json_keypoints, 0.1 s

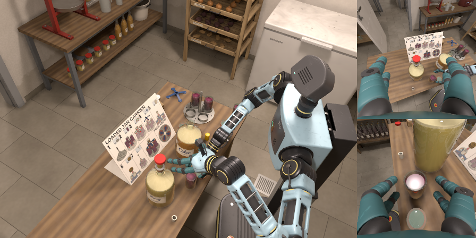R 428 35 873, 48 64 -60, 80 -60 0, 74, tips 19 -45 131, 19 45 131, -19 45 131, -19 -45 131. L 471 242 1305, 63 -53 -57, -64 -77 0, 112, tips 19 66 131, 19 -66 131, -19 -66 131, -19 66 131. Base. Camera 445 841 2198, 7 -65 -76, -99 -15 4
{"right": {"points": [370.4, -41.4, 945.3, 390.9, 63.6, 873.5, 465.5, 7.2, 873.3], "thumb": [18.7, -44.8, 131.2], "index": [18.6, 44.9, 130.9], "middle": [-18.6, 44.7, 130.6], "ring": [-18.6, -45.1, 130.6]}, "left": {"points": [395.2, 305.3, 1373.9, 428.4, 191.7, 1305.2, 513.1, 292.5, 1305.5], "thumb": [18.6, 66.1, 131.0], "index": [18.6, -66.1, 131.0], "middle": [-18.6, -66.1, 131.0], "ring": [-18.6, 66.1, 131.0]}, "base": [0.0, 0.0, 0.000]}

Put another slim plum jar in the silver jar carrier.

{"right": {"points": [377.7, -27.4, 920.7, 398.3, 77.6, 848.9, 473.0, 21.0, 848.8], "thumb": [18.7, -44.9, 131.2], "index": [18.6, 45.0, 130.9], "middle": [-18.6, 44.9, 130.6], "ring": [-18.6, -45.2, 130.6]}, "left": {"points": [395.2, 305.2, 1374.2, 428.2, 191.6, 1305.3, 513.0, 292.4, 1305.6]}, "base": [0.2, 0.1, 0.000]}
